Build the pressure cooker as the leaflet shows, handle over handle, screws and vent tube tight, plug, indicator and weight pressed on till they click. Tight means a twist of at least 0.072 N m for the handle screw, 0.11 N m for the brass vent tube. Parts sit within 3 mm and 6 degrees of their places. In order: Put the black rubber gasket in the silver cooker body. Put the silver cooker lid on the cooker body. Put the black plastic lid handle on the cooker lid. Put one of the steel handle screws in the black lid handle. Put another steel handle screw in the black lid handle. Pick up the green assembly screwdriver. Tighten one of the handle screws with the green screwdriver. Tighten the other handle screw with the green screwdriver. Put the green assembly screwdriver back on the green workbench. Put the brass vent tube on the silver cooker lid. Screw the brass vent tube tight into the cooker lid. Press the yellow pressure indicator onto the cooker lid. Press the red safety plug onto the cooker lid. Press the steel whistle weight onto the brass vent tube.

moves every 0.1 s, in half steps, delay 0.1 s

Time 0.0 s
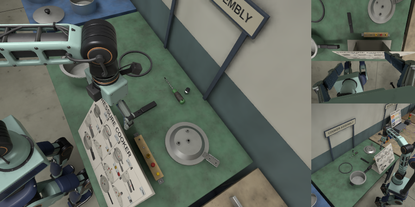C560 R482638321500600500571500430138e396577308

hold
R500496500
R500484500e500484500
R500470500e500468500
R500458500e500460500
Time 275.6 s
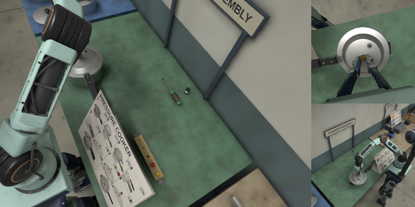C560 R427683422500600500456500590018e458584346

R502502498498616500500
R502502498498616498500
R502504498497616497500
R502504498496614499500
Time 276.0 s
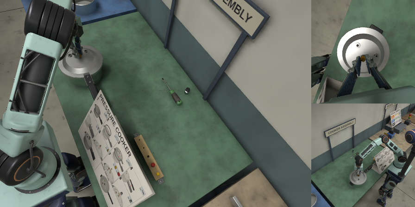C560 R427683422499600501540499591018e451579345

R502504498498616500500e473490500
R502504498498616500500
R502504498496616499500
R502504498496612499500
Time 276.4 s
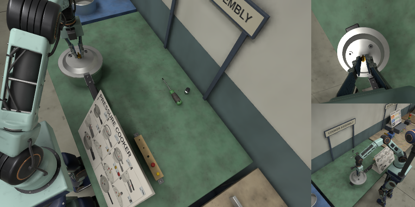C560 R427683422499600501596500528018e444576344

R502504498498616498500
R502504498498616498500
R502504498498616500500
R502504498498616498500
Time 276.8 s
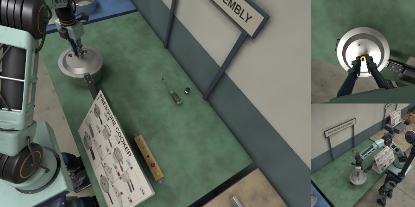C560 R427683422499600501583501444018e437574344

R502504498498614498500
R502504498498616500500
R502502498498614500500
R502502498498612500500
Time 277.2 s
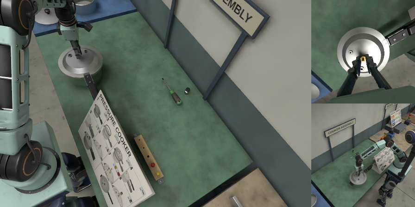C560 R427683422499600501510501401018e430573344

R502502500498614498500e474502505
R502502500498614498500
R504502501498606500500
R504502501498566500500
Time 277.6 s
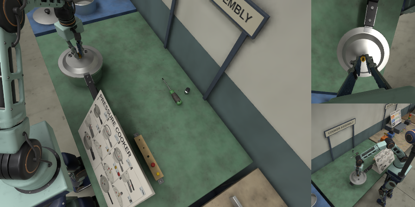C560 R427683422500600501431500427018e424572344

R502500500498524500511
hold
hold
hold
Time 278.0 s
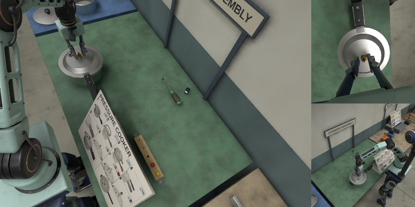C560 R427683422500600500418500443029e422573345

R500500500500492500500
R500500500500452500500
R498500500500408500500
R498500500500388500500
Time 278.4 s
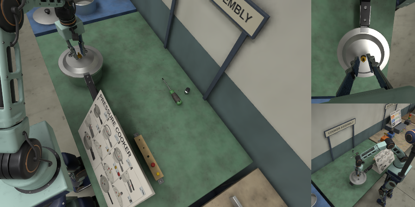C560 R427683422500600500435500424029e423573345

R500500500500384500500
R500500500500384502500
R500502500500386502500
R500502500500384502500
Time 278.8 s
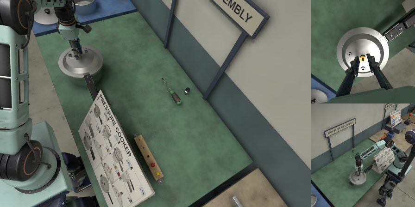C560 R427683422500600500517500401029e429573345

R500500500500386502500
R500500500502384502500
R498500500502386500500
R498500500500386500500
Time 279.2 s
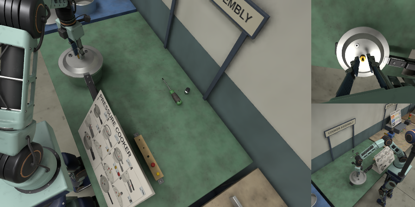C560 R427683422500600500587500450029e436574345

R498500500500386500500
R500500500500384502500
R500500500500384502500
R500500500500384500500
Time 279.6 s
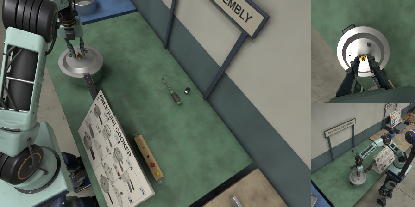C560 R427683422500600500594500534029e442576345

R500500500502386500500
R500500500502384502500e540518502
R500500500500384500500
R500502500500386500500
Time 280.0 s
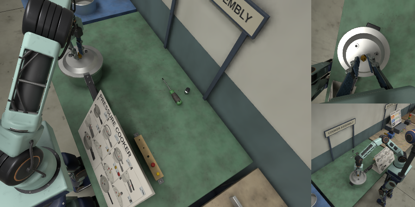C560 R427683422500600500535500594029e450579345

R498500500500386500500
R500500500502384502500
R500500500502386502500
R498500500500386500500
